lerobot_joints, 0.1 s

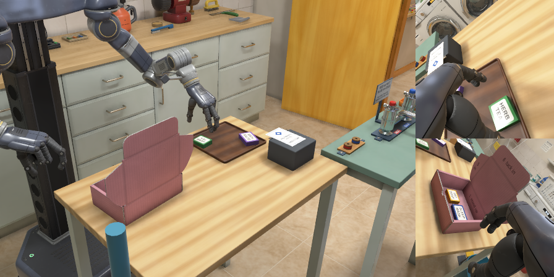R joints 82 45 -56 104 84 -87 -42, 437 -301 164, 18 19 -97, 67 70 26, 57, tips 15 10 124, 24 83 125, 6 82 125, -10 40 66, -21 39 60. L joints 65 43 -72 108 33 -81 20, 496 258 88, 0 -1 -100, -100 4 0, 94, tips 15 8 124, 24 -101 126, 6 -102 125, -10 -40 66, -21 -39 59. Torso joints 558. Base. Camera 1305 -756 741, -53 70 -48, 79 61 1
{"right_j1.pos": 82.0, "right_j2.pos": 44.7, "right_j3.pos": -55.9, "right_j4.pos": 103.9, "right_j5.pos": 83.7, "right_j6.pos": -87.2, "right_j7.pos": -42.0, "right_grip.pos": 60, "right_thumb_x.pos": 15.3, "right_thumb_y.pos": 10.4, "right_thumb_z.pos": 124.1, "right_index_x.pos": 23.7, "right_index_y.pos": 82.9, "right_index_z.pos": 125.2, "right_middle_x.pos": 6.1, "right_middle_y.pos": 82.5, "right_middle_z.pos": 124.9, "right_ring_x.pos": -10.0, "right_ring_y.pos": 40.0, "right_ring_z.pos": 66.2, "right_little_x.pos": -21.5, "right_little_y.pos": 39.2, "right_little_z.pos": 60.1, "left_j1.pos": 65.5, "left_j2.pos": 42.7, "left_j3.pos": -71.7, "left_j4.pos": 108.1, "left_j5.pos": 32.8, "left_j6.pos": -80.5, "left_j7.pos": 19.6, "left_grip.pos": 98, "left_thumb_x.pos": 15.4, "left_thumb_y.pos": 7.8, "left_thumb_z.pos": 124.0, "left_index_x.pos": 23.7, "left_index_y.pos": -101.3, "left_index_z.pos": 125.8, "left_middle_x.pos": 6.4, "left_middle_y.pos": -101.6, "left_middle_z.pos": 125.1, "left_ring_x.pos": -9.7, "left_ring_y.pos": -40.0, "left_ring_z.pos": 65.7, "left_little_x.pos": -21.0, "left_little_y.pos": -39.5, "left_little_z.pos": 59.1, "t1.pos": 558.1, "forward.pos": 0.0, "left.pos": 0.0, "turn_left.pos": 0.0}

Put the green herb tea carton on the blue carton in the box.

{"right_j1.pos": 81.9, "right_j2.pos": 44.7, "right_j3.pos": -55.9, "right_j4.pos": 103.9, "right_j5.pos": 83.6, "right_j6.pos": -87.1, "right_j7.pos": -42.0, "right_grip.pos": 59, "right_thumb_x.pos": 15.4, "right_thumb_y.pos": 10.5, "right_thumb_z.pos": 124.1, "right_index_x.pos": 23.8, "right_index_y.pos": 83.6, "right_index_z.pos": 125.2, "right_middle_x.pos": 6.6, "right_middle_y.pos": 82.8, "right_middle_z.pos": 125.0, "right_ring_x.pos": -10.0, "right_ring_y.pos": 40.0, "right_ring_z.pos": 66.5, "right_little_x.pos": -21.2, "right_little_y.pos": 39.2, "right_little_z.pos": 60.3, "left_j1.pos": 67.1, "left_j2.pos": 40.4, "left_j3.pos": -73.4, "left_j4.pos": 107.1, "left_j5.pos": 31.0, "left_j6.pos": -78.3, "left_j7.pos": 18.1, "left_grip.pos": 98, "left_thumb_x.pos": 15.3, "left_thumb_y.pos": 8.5, "left_thumb_z.pos": 124.0, "left_index_x.pos": 23.6, "left_index_y.pos": -101.2, "left_index_z.pos": 125.8, "left_middle_x.pos": 6.4, "left_middle_y.pos": -101.4, "left_middle_z.pos": 125.1, "left_ring_x.pos": -9.8, "left_ring_y.pos": -39.9, "left_ring_z.pos": 65.6, "left_little_x.pos": -20.7, "left_little_y.pos": -39.5, "left_little_z.pos": 59.3, "t1.pos": 558.3, "forward.pos": 0.0, "left.pos": -0.1, "turn_left.pos": 0.0}
